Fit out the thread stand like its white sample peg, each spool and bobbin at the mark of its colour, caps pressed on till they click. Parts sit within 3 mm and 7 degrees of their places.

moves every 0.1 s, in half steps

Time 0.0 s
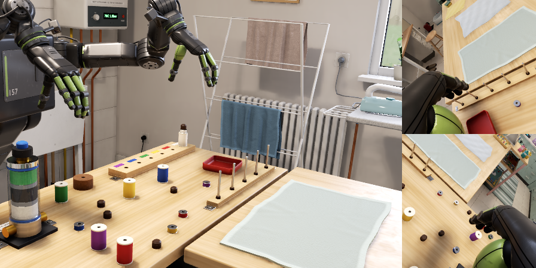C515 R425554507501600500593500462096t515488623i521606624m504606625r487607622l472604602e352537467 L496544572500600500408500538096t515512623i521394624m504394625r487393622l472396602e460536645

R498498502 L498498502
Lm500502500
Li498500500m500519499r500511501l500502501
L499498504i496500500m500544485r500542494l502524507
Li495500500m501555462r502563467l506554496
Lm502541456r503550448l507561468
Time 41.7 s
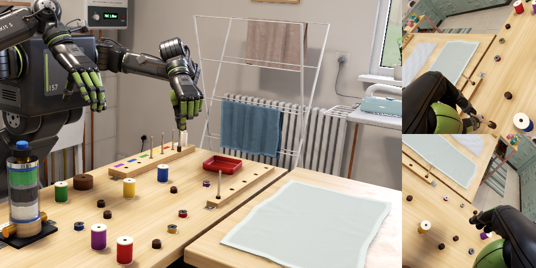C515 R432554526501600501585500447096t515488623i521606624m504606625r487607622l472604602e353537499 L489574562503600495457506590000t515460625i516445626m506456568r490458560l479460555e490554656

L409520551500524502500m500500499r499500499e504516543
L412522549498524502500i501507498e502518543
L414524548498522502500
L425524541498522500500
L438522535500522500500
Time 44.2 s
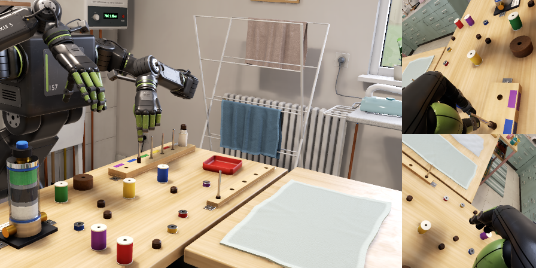C515 R432554526501600501585500447096t515488623i521606624m504606625r487607622l472604602e353537499 L462590578501600493485507599000t515460625i516444626m506456568r490459560l479460555e489566672

L502504500
L500504500
L498504502
L497506504
L499508504
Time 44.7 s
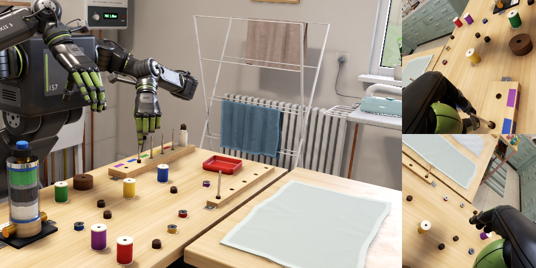C515 R432554526501600501585500447096t515488623i521606624m504606625r487607622l472604602e353537499 L462592578501600493485507599000t515460625i516444626m506456568r490459560l479460555e488567672

L500508502
L498508502
L497506504
hold
L500500502
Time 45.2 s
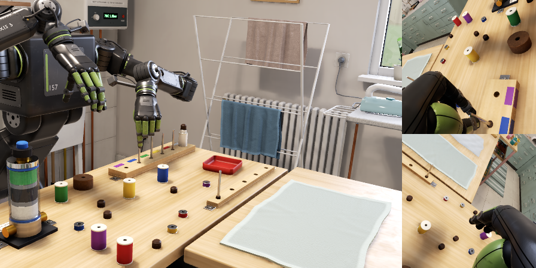C515 R432554526501600501585500447096t515488623i521606624m504606625r487607622l472604602e353537499 L462594578501600493485507599000t515460625i516444626m506456568r490459560l479460555e488568673

hold
L500498502
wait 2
Ri499500500m500493500r500499500
Ri497500500m500467494r500480501l501492504
Ri495500500m501445473r501448487l503463506
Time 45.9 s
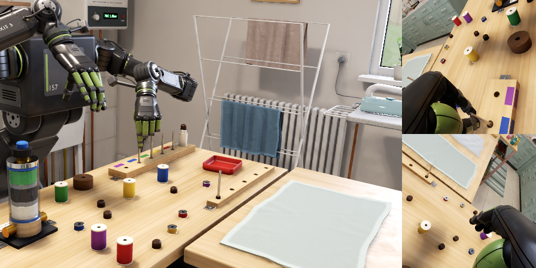C515 R432554526501600501585500447096t515488623i520606624m504594625r487601622l472603603e353537499 L462594578501600493485507599000t515460625i516444626m506456568r490459560l479460555e488568673

Ri495500500m502450457r502438457l507439486
Rm502473461r502459447l506447460
Rr502486461l504474456
Rm500498493r501499487l500496474
Rm500499495r500500498l500500492
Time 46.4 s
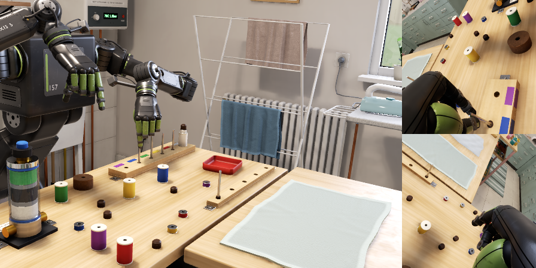C515 R432554526501600500585500447072t515488623i515605624m506544579r490540569l478538565e353537499 L462594578501600493485507599000t515460625i516444626m506456568r490459560l479460555e488568673

Rr500500498l501500498
Rr500500497l501501496
R506498503t500510502i500484502m500500499l500501496 Lt501497499i501504499
R522498503500498500500t500512502i500483502 L500496502t500499500i500501500
R540502502t500513501i500485501 L500494502t500502500i500498500
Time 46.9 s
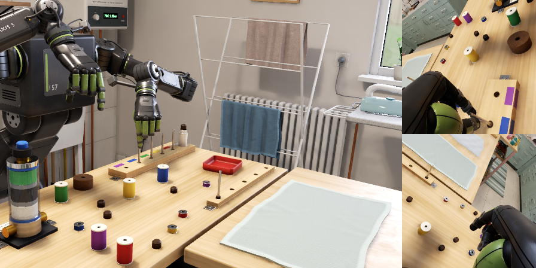C515 R434554526501600501585500447057t515496625i515592626m506543575r490540566l479539560e355537499 L462593578501600493485507599000t515461625i516444626m506456568r490459560l479460555e488568673

R559508501498496500500t500510500i500489500 Lt500504500i499496500
R572514503498494500500t500509500i500490500 Lt500510499i499491499m500500501r500500501l500500501
R583520502t500510500i500489500 Li499493499m500501503r500501503l500501502
R589524501500496500500t500510500i500489500 L497490504t500505500i500496500m500501504r500502503l500501503
R593526502500494500500t500509500i500495500 L497476504t500501500m500501504r500501503
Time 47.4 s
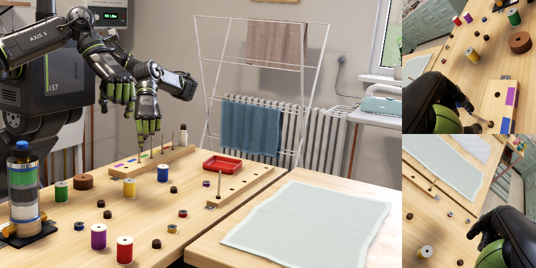C515 R452558525500600501587500450035t515510625i515577626m506543575r490540566l478539560e372539501 L463593578501600493485507599008t515470624i515436625m506456570r490459562l478460556e488567673

R593526502498494498500t500509500i500495500e568508520 L501460504m500500502r500500502
R591528500498496498500t500509500e563506522 L507442507500496500500m500500502r500500502l501500502e507486497
R591530500498496498500t500509498i501486497m500500499r500501499 L518426515502490500500e512454498
R591534502498496498500t500503499i500498499m501500500r500501500 L530420527504486501500r500500501e515438510
R589536501498496498500t500501500m500501500 L543418535504484501500e511444522
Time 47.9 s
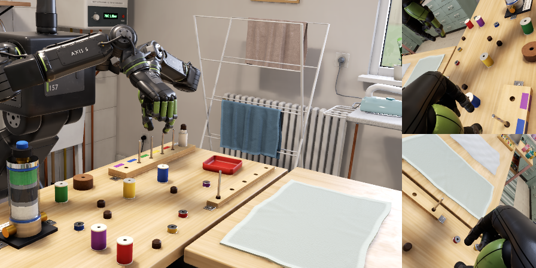C515 R480567525500600501589501455015t515524624i516565624m506543574r490540566l478539559e391542507 L467576581502600494478506597008t515470625i516436626m506457574r490460566l479461559e491558673

R589534501498496498500i499506501m500500501 L549420540502484500500
R587540501498494498500 L552422544502486500500
R585544501500494498500 L554426547504486501500
R581546498500496498500 L556430545504484501500
R575550497498496498500m500500499 L556432545504484501500
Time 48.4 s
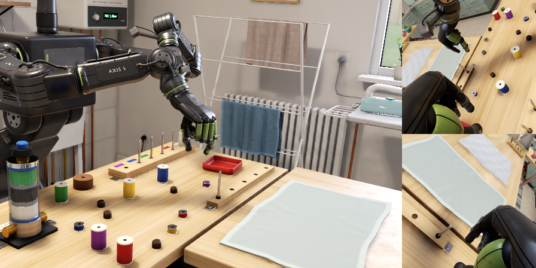C515 R505579524500600501591501459018t515523625i515570625m506543575r490541566l478539559e408546520 L481556593501600496464504593008t515470625i516436626m506457574r490460566l479461559e491546681

R563552499498496498500 L552438542502484500500
R547550499498496498500 L545450537502484500500
R531544499498496498500 L536462530504486501500
R514538498500496498500 L525474522502490500500
R504524499 L516486515502492500500
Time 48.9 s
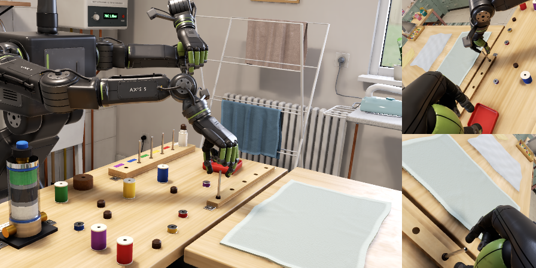C515 R517592524500600500593500463018t515523625i515570625m506543574r490541566l478539559e417551530 L493544603500600498452502588008t515470625i516436626m506457574r490460566l479461559e491540686

R498510498
L500496500
hold
hold
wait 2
R494494501 L494498497
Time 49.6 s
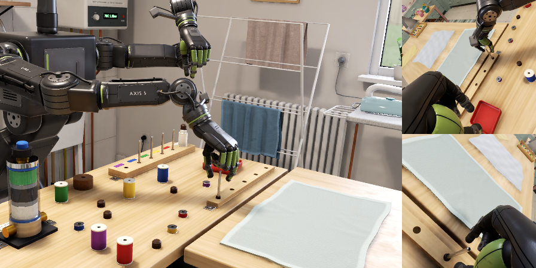C515 R517594524501600500593500463018t515523625i515570625m506543574r490541566l478539559e418552531 L495543604500600499451501587008t515470625i516436626m506457574r490460566l479461559e490539686

L493498495
hold
hold
hold
Rt500503500i500498500
R500496502t500506500i500496500
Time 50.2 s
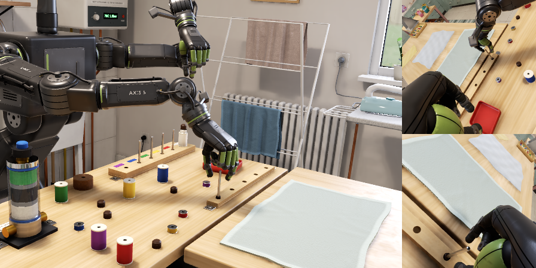C515 R517594524501600500593500463018t515523625i515570625m506543574r490541566l478539559e417551530 L494543603500600499451501587008t515470625i516436626m506457574r490460566l479461559e491539686

Ri500496500
Rt500505500i500496500
Rt500505500i500496500
Ri500496500
Rt500505500i500496500
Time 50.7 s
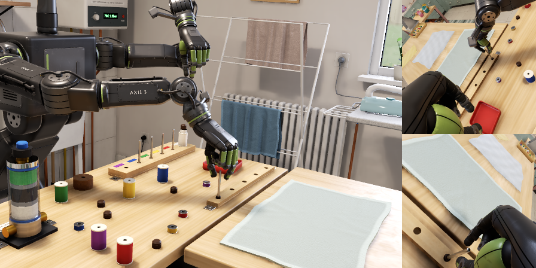C515 R517593524501600500593500463007t515532625i515565625m506543574r490541566l478539559e418551531 L494543603500600499451501587008t515470625i516436626m506457574r490460566l479461559e491539686

Rt499505500i500495500
Rt499505500i500495500
Rt500505500i501495500
Rt500505500i500495500
Rt500505500i500495500
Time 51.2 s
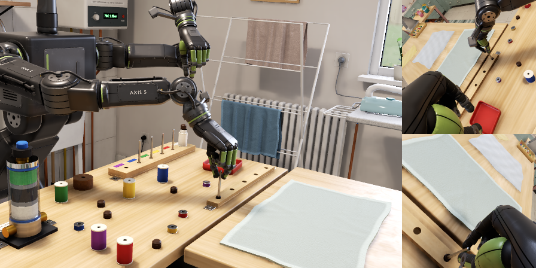C515 R517593524501600500593500463000t515539625i516558626m506543574r490541566l478539559e418551531 L494543603500600499451501587008t515470625i516436626m506457574r490460566l479461559e491539686

Rt500503499i500498499
Rt501507497i501494497m500500498r500500498l501500498
Rm500500497r500500497
Rt501508498i501493498m500500497l501500497
Rt501507498m500500497r500500497
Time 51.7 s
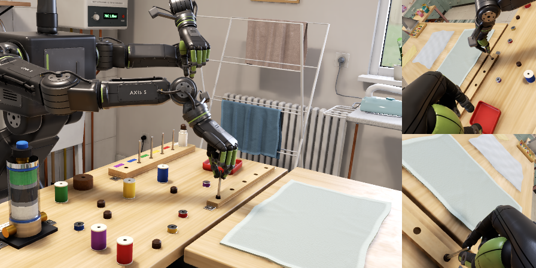C515 R517593524501600500593500463000t515540624i516557625m506544571r490541564l479539557e418551531 L494544603500600499451501587008t515470625i516436626m506457574r490460566l479461559e491539686

Rm500500497r500500497l500500498
hold
Rm500500497r500501498l500501498
hold
R496496499
R496480499
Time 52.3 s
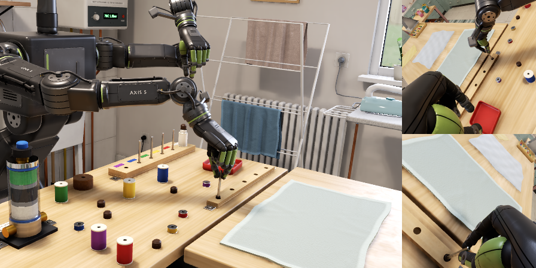C515 R517593524501600500593500463000t515540624i516557626m506544567r490541560l479540554e418551531 L494543603500600499451501587008t515470625i516436626m506457574r490460566l479461559e491539686

R496462499500498500500e502474500
R491442503500492498500
R482428509500486498500
R460428524500478498500
R438436537500474498500
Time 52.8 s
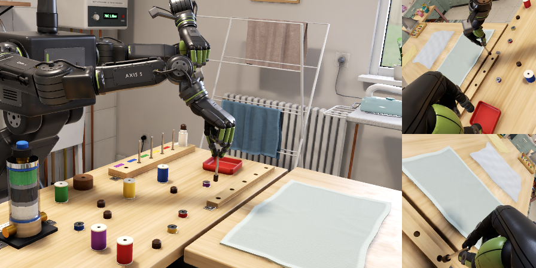C515 R513579527502600500596498473000t515540624i516557626m506544567r490541560l479540554e414545525 L494544603500600499451501587008t515470625i516436626m506457574r490460566l479461559e491539686

R420456545500472498500
R413474552502472498500
R411490555502472498500e440514453 L498498500
R411500555502470500500e444510459
R409506555502470500500
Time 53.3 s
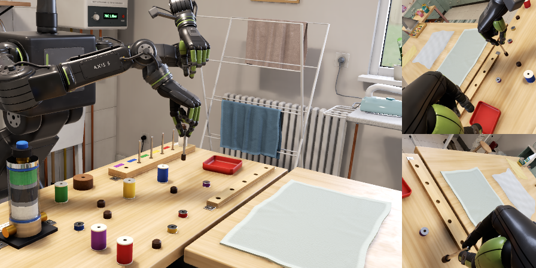C515 R491572541504600500600496499000t515540624i516557626m506544567r490541560l479540554e397547511 L494543603500600499451501587008t515470625i516436626m506457574r490460566l479461559e491539686

R408512557502472498500
R410516557502472498500
R413520556502470500500
R413524554500470500500
R418526550500470498500
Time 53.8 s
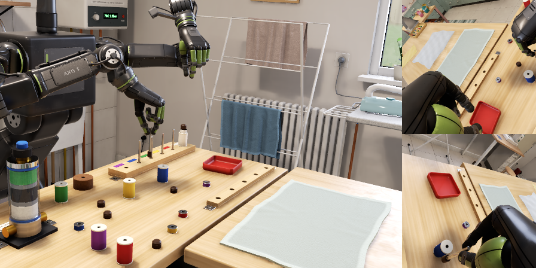C515 R467577556506600501596494526000t515540624i516557626m506544567r490541560l479540554e383552504 L494543603500600499451501587008t515470625i516436626m506457574r490460566l479461559e491539686

R428524546502472498500
R440522537502472500500e467512491
R455520528502476500500e473504492
R469516518502484500500e481506495
R482508509500492500500
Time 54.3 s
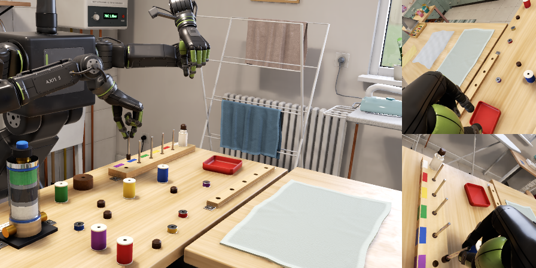C515 R454583564507600503589492546000t515540624i516557626m506544567r490541560l479540554e374556502 L494544603500600499451501587008t515470625i516436626m506457574r490460566l479461559e491540686

hold
hold
R500498502
R498500502
R492510499
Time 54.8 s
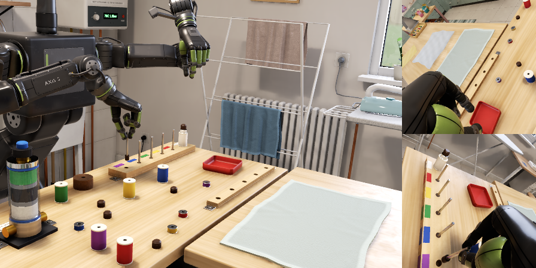C515 R453584565507600503588493548000t515540624i516557626m506544567r490541560l479540554e374556502 L494543603500600499451501587008t515470625i516436626m506457574r490460566l479461559e491539686

R488518498
R492518499
R496514499
R498506502
R498500502
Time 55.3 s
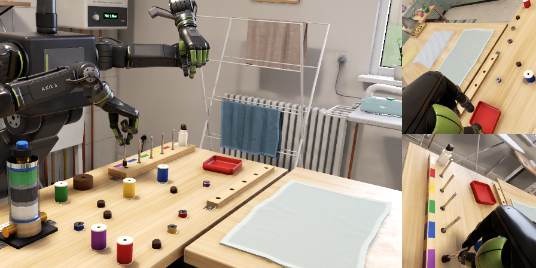C515 R451588565507600503588493547000t515540624i516557626m506544567r490541560l479540554e372558502 L494543603500600499451501587008t515470625i516436626m506457574r490460566l479461559e491540686

hold
hold
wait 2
R500498502
hold
hold
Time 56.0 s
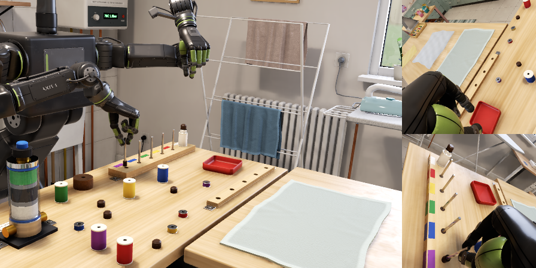C515 R451588565507600503588493547000t515540624i516557626m506544567r490541560l479540554e372558502 L494544603500600499451501587008t515470625i516436626m506457574r490460566l479461559e491540686

hold
R500500500
R502502500
R502504500
R502504500
R502504500
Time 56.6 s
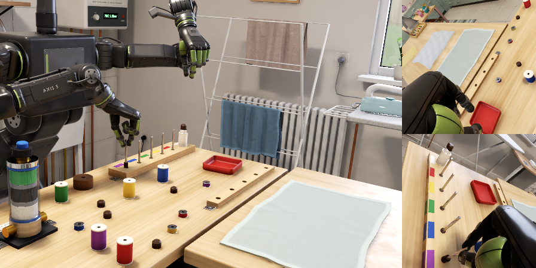C515 R452589565507600503588493547000t515540624i516557626m506544567r490541560l479540554e372559502 L494544603500600499451501587008t515470625i516436626m506457574r490460566l479461559e491540686

R502504500
R500504500
R498504502
R498506502
R498508502
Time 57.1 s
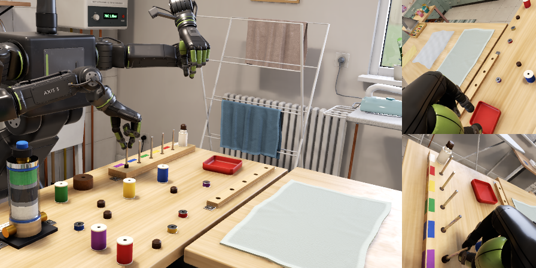C515 R453591565507600503588493547000t515540624i516557626m506544567r490541560l479540554e372560502 L494543603500600499451501587008t515470625i516436626m506457574r490460566l479461559e491540686

R496510501
R496510499
R498506500
R498502502
hold
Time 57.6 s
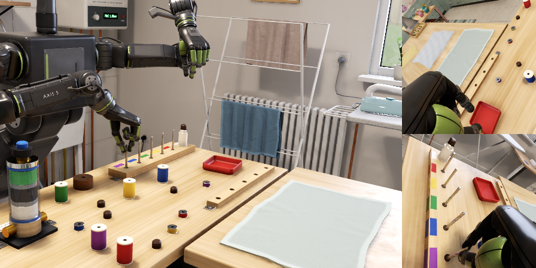C515 R453593565507600503588493547000t515540624i516557626m506544567r490541560l479540554e372561503 L494543603500600499451501587008t515470625i516436626m506457574r490460566l479461559e491540686

hold
hold
R498498500t500503499i501496499
R498496500t501500500i500499500
Rt500498500i500502500
R500496500t500496500i499504500
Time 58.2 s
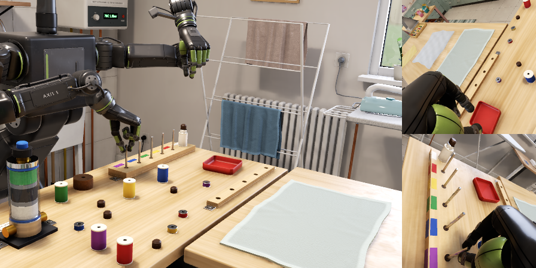C515 R452593565507600503588493547000t515539625i516558626m506544567r490541560l479540554e372561503 L494544603500600499451501587008t515470625i516436626m506457574r490460566l479461559e491540686

Rt500491499i499508499m500500502r500500502l500500501
R498494502t500492500m500501503l500500502
R498486502i500503500m500501504r499500503l500500503
R498478502m500501503
R498468502r500500502
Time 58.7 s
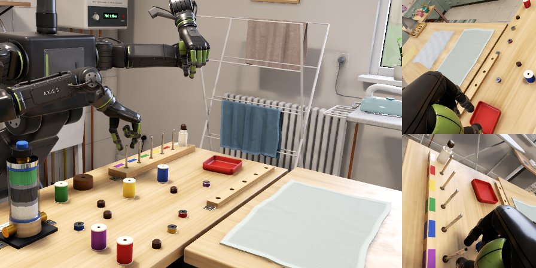C515 R453591565507600503588493547009t515530625i515564625m507545571r490541563l478540557e372559502 L494543603500600499451501587008t515470625i516436626m506457574r490460566l479461559e491540686

R498462500m500500502r500500502l500500501
R498480500
R498502502l500499501
R498508502m500499501r500499501
hold
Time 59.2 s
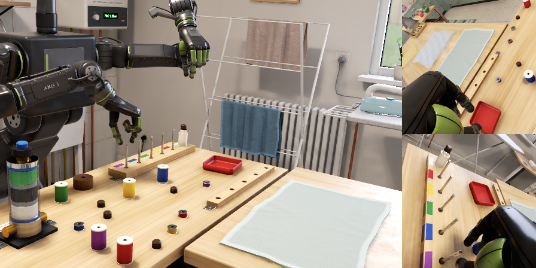C515 R452587565507600503588493547009t515530625i516564625m507544573r490541565l478540558e373558502 L494544603500600499451501587008t515470625i516436626m506457574r490460566l479461559e491540686

Rm500499501r500499501l501500501
Rl501500501
hold
Rt500496501i500506502m499500505
Rt500483502i500520502m499503521
Rt500469501i502531501m498523542
Rt500465497i506532497m499555544
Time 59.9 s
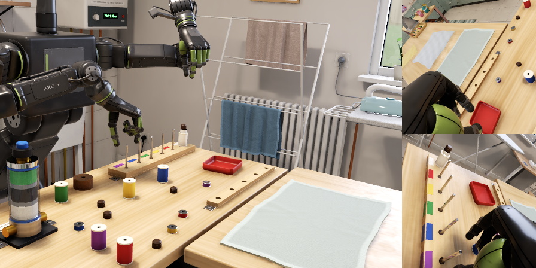C515 R452587565507600503588493547036t515514627i516584628m505547598r490540566l479539559e373558502 L494544603500600499451501587008t515470625i516436626m506457574r490460566l479461559e491540686

Rt500474496i506522496m500553527
Ri506511497m502539508
Rm502517500
hold
hold
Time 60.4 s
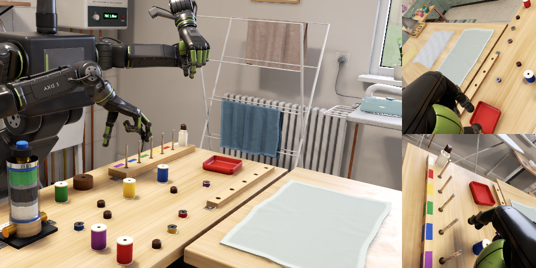C515 R452587565507600503588493547096t515488623i523604625m506605625r490540566l479539559e373558502 L494543603500600499451501587008t515470625i516436626m506457574r490460566l479461559e491540686

hold
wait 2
R492488489t500508502i500495501m500495500
R484478475t500517501i500488500m500488500
R475474462500500502500i500490500m500488500
R467476449t500511500i500494499m500488500
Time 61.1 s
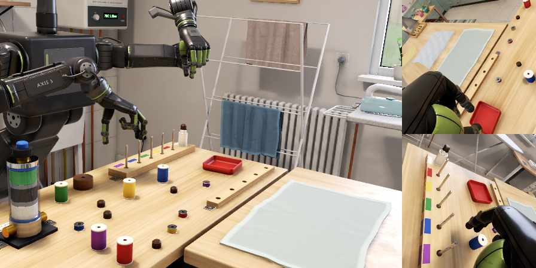C515 R449584560506600503588493548077t515503625i523593626m506596625r490540566l479539559e368556501 L494544603500600499451501587008t515470625i516436626m506457574r490460566l479461559e491540686

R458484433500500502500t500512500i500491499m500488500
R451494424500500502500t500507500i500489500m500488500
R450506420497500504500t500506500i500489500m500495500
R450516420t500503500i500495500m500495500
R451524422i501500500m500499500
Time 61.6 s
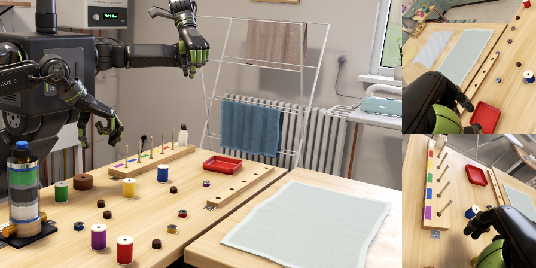C515 R437584540504600502588495548053t515513624i523580626m506582625r490540566l479539559e346553500 L494543603500600499451501587008t515470625i516436626m506457574r490460566l479461559e491540686

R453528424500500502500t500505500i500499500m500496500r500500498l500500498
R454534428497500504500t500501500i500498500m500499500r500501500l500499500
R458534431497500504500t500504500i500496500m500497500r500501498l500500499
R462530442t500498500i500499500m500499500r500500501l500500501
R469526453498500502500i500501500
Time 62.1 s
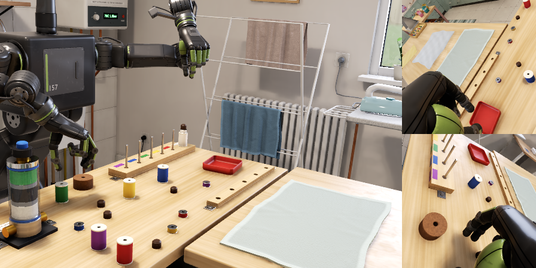C515 R425593520502600501588497548046t515517625i524578626m506579625r490541565l479539558e330550503 L494543603500600499451501587008t515470625i516436626m506457574r490460566l479461559e491540686

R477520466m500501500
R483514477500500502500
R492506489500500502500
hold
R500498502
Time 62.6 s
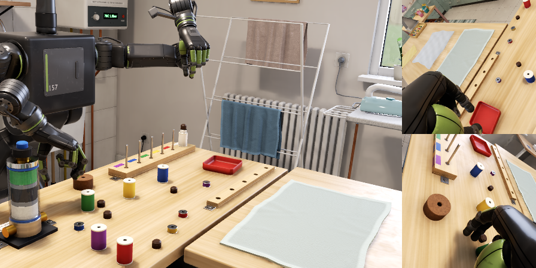C515 R422596514501600501588499548050t515514624i524579625m506579625r490540566l478539559e327549504 L494543603500600499451501587008t515470625i516436626m506457574r490460566l479461559e491540686

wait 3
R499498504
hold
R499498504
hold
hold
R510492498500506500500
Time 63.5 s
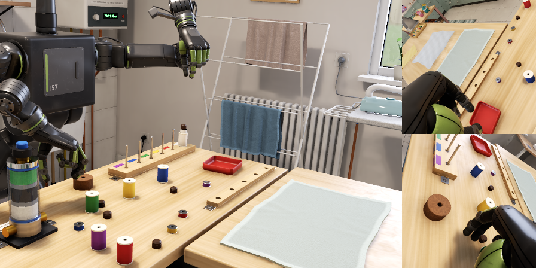C515 R422596514501600501588499547050t515514624i524579625m506579625r490540566l478539559e327549504 L494543603500600499451501587008t515470625i516436626m506457574r490460566l479461559e491540686

R522486489500512500500e521498493
R535480483500518500500
R546478477498522500500
R555484474500522500500
R557490470500522500500
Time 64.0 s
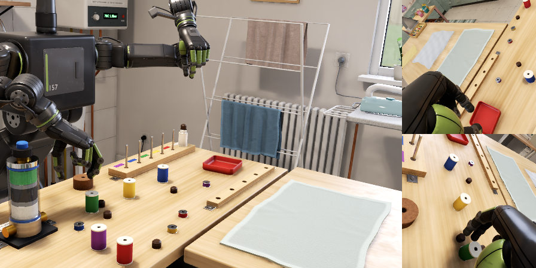C515 R434592508501600501595499530050t515514624i524579625m506579625r490540566l478539559e335551501 L494544603500600499451501587008t515470625i516436626m506457574r490460566l479461559e491539686

R553500474498522500500
R541510480498522500500
R528514486498518498500
R518514491498514498500
R509508497
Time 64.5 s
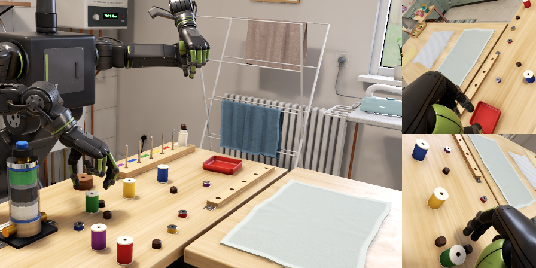C515 R443595503501600500599499515050t515514624i524579625m506579625r490540566l478539559e344554500 L494543603500600499451501587008t515470625i516436626m506457574r490460566l479461559e491539686

hold
R500498502500500500500
hold
R498500502t500505500i500495500m500495500
R496510501
R496520501t500505500i500495500m500495500
R498524502t500505500i500495500m500495500
